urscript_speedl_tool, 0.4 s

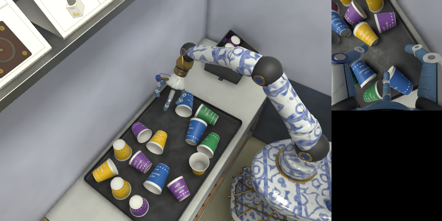R -64 958 693, -41 85 -33, 10 40 91, 93, tips 0 -55 146, 47 27 146, -47 27 146. Base. Camera 1111, -6 83 56, 100 7 0

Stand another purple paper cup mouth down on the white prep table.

speedl(in_tool([0.164, -0.121, 0.183, -0.56, -0.03, 0.29]), a=5)
rq_move(88)
set_thumb([0.000, 0.000, 0.000])
set_index([0.000, 0.000, 0.000])
set_middle([0.000, 0.000, 0.000])
set_base([0.000, 0.000, 0.000])
